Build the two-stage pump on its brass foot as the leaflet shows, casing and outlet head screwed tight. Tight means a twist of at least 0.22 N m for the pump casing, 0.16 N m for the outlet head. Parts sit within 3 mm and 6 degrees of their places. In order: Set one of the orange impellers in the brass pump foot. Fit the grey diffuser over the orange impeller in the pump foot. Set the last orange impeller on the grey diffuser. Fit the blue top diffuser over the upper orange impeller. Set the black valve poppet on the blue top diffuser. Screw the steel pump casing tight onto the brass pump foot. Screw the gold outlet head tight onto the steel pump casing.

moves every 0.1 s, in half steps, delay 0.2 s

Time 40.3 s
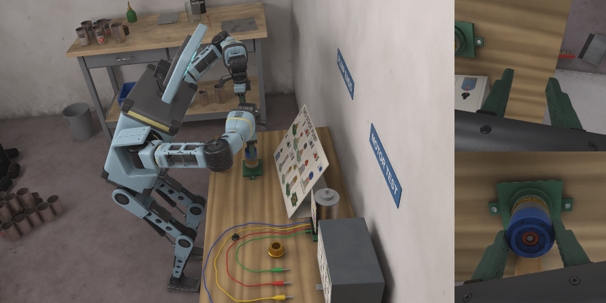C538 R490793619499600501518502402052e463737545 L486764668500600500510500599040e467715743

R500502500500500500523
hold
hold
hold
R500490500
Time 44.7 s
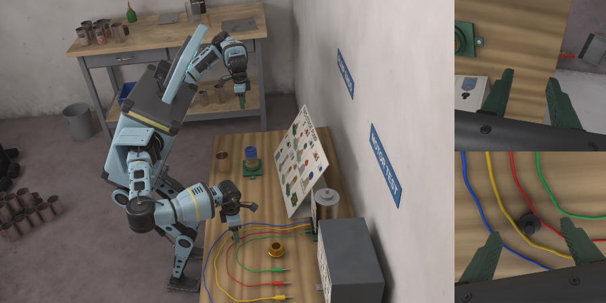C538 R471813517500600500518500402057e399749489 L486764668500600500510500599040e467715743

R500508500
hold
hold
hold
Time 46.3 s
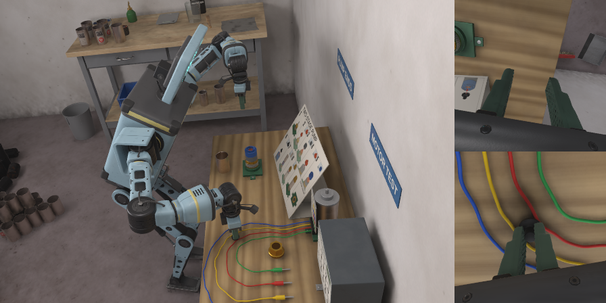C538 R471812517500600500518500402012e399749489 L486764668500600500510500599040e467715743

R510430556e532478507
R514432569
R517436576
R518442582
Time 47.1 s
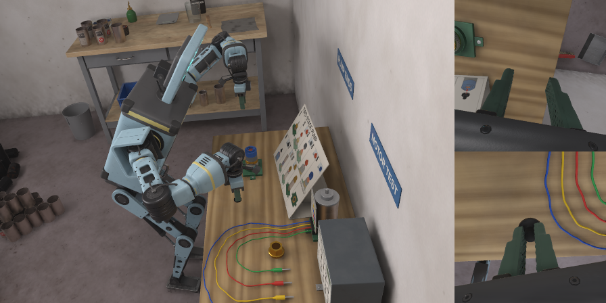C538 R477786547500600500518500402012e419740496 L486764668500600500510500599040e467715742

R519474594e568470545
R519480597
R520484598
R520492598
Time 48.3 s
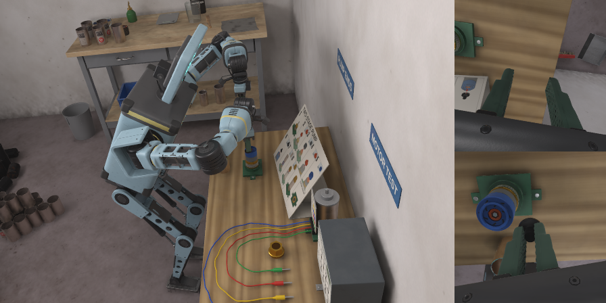C538 R489780611500600500518500402012e460730539 L486764668500600500510500599040e467715742

R506510530e509502523
R504506512
hold
hold
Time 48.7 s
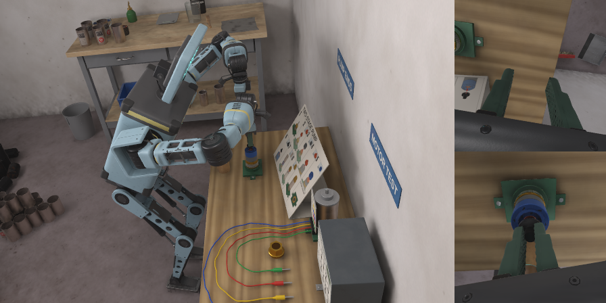C538 R490782619501600500518500402012e462731546 L486763668500600500510500599040e467715743

R499498498
hold
hold
R499500498
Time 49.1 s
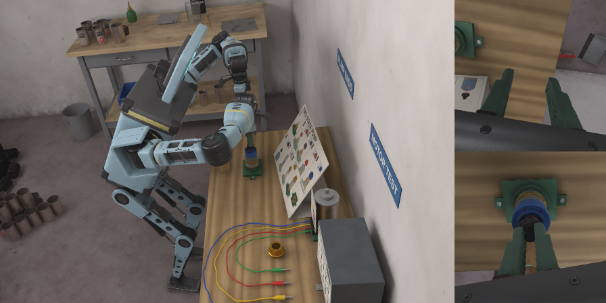C538 R490782619501600500518500402012e462731546 L486764668500600500510500599040e467715743

hold
R499500498
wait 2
R500508500
R500518500501500502500
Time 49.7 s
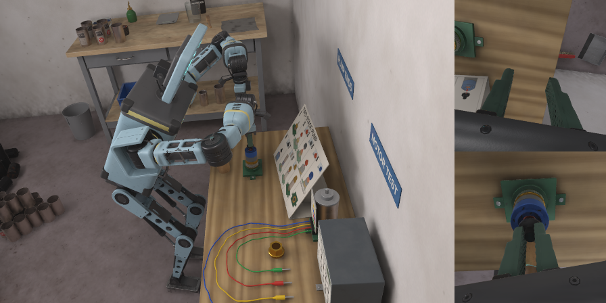C538 R490782618501600500518500402012e462731546 L486764668500600500510500599040e467715743

R500520500
R500514500
R500510500
R500508500
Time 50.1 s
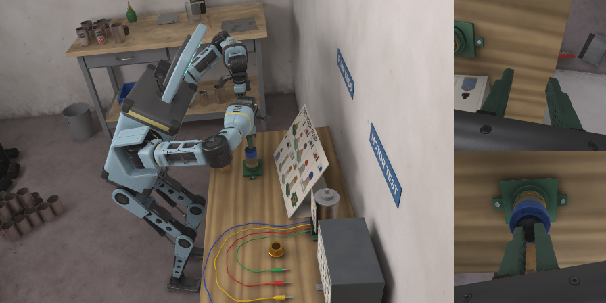C538 R490785618500600501518501402012e462733545 L486764668500600500510500599040e467715743

hold
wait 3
R501502502
hold
hold
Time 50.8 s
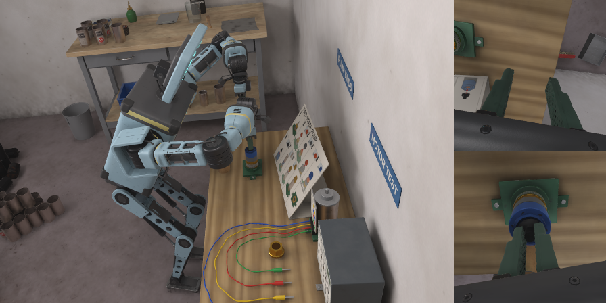C538 R490786619500600501518501402012e463733545 L486764668500600500510500599040e467715743

R500502500500500500528 L500500500500500500540
hold
hold
hold
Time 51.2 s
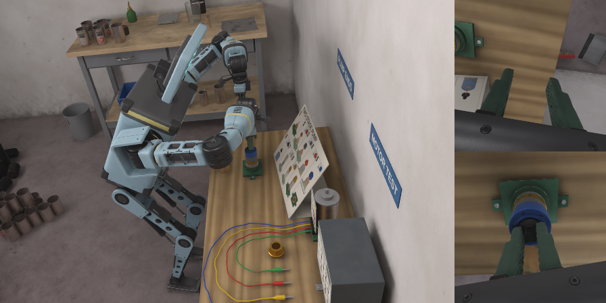C538 R490787619500600500518500402031e463733545 L486764668500600500510500599056e467715743

hold
hold
R500498500
R500482500
R503464493500498500500 L498500497
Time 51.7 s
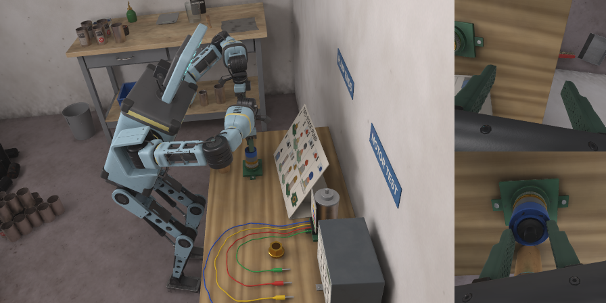C538 R490787619500600501518501402040e463733545 L486764668500600500510500599080e467715743

R506454467500486500500 L486502476500494500500
R509452435500476500500 L471506452500488500500
R510464410500472500500e469488434 L458514429500484500500
R514480400500470500500e463498426 L451522419500480500500
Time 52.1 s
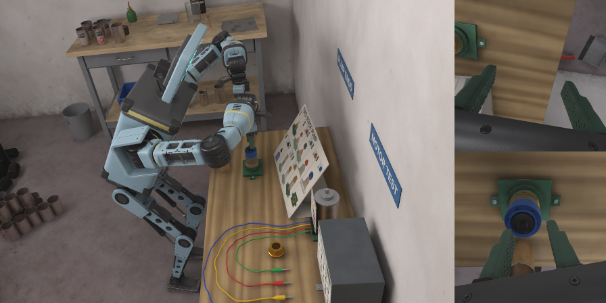C538 R491777612500600500527500404040e460730540 L482764663500600500506500600080e469713738

R514490398500470500500e461504430 L448532419500478500500
R512494399500470500500 L451540419498478501500e524482420
R512498399498472501500 L452546424498480501500
R515496399500472500500 L456548426500480500500
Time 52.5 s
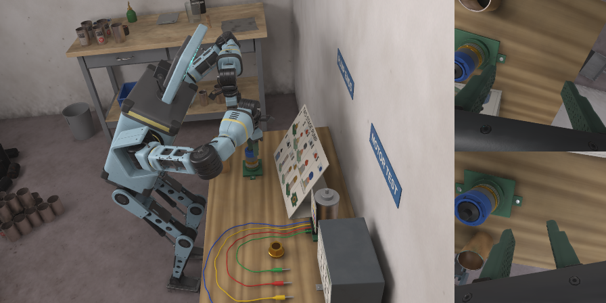C538 R494775589500600501548501412040e451730524 L471771645500600500490500599080e475709722

R514504398500472500500 L456560430500478500500
R514502398500472500500 L459560431497480500500
R514502400498472501500 L462556439498482501500
R514500400498472501500 L469548448498484501500
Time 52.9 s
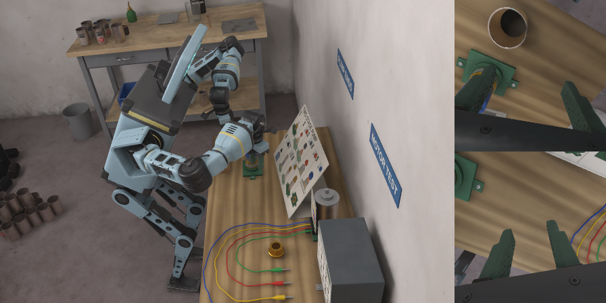C538 R497774567500600501566501425040e442734513 L462783630500600500474500597080e479708702

R514500398499472498500e467504470 L478536464500488500500
R514500398500470500500e466502472 L488522479500494500500
R514500400500470500500e472506478 L493508490
R514500400499472498500e477506482
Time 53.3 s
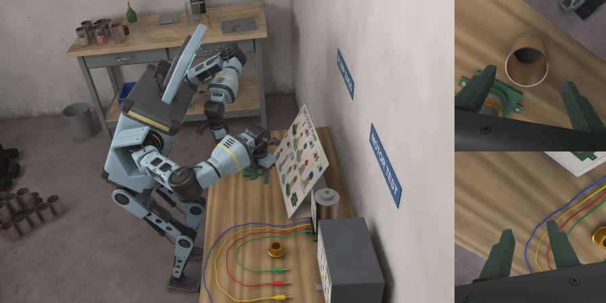C538 R501774544500600501581501441040e435736506 L457791621500600501466499594080e480711690

R514502398499472498500e480502485
R512506399500472500500
R514510400500470500500
R515516402498470501500
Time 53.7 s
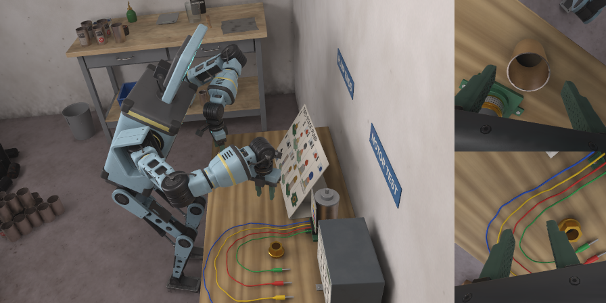C538 R504775522500600501591500459040e430737503 L456792621500600500466500594080e480711689

R514522408497472500500
R512526416499474498500
R509526435499478498500
R506524457499484498500
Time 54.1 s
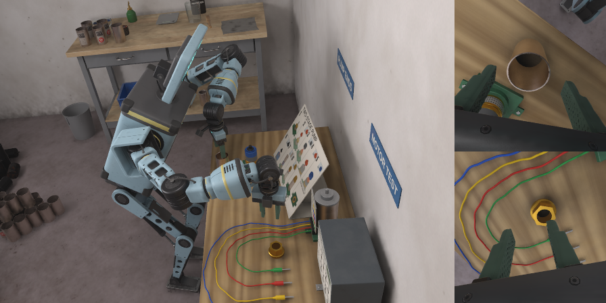C538 R507779501500600501598500480040e431739502 L456792621500600500466500594080e480711689

R505514479500492500500
hold
hold
hold
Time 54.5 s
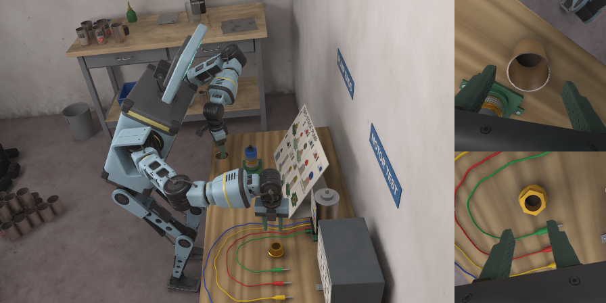C538 R508783495500600501599500487040e432740503 L456792621500600500466500594080e480711689

L502514499
L503526500
L504536499
L502542499500498500500
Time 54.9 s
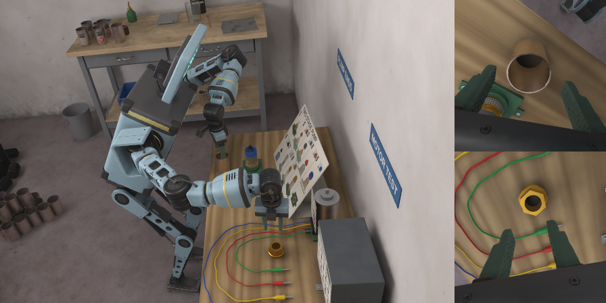C538 R508783495500600500599500487040e432740503 L457794621500600500466500594080e480712688

L502538499
L502530499
L500522500e502504496
Re497494500 L500516500
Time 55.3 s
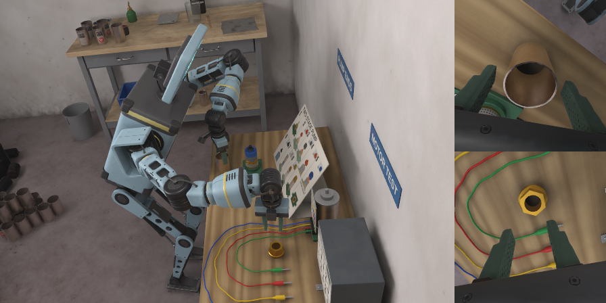C538 R508783495500600500599500487040e432740503 L457803621500600501465499594080e482716686

L500508500
hold
hold
L500500500500500500460
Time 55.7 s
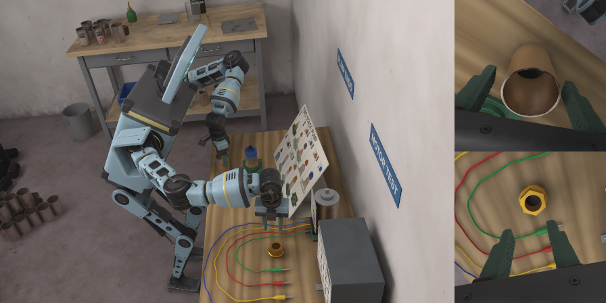C538 R508783495500600500599500487040e431740503 L457805621500600500465500594080e482717685

L500500500500500500460
L500500500500500500460
L500500500500500500460
L500498500500500500490
L500482500500500500490
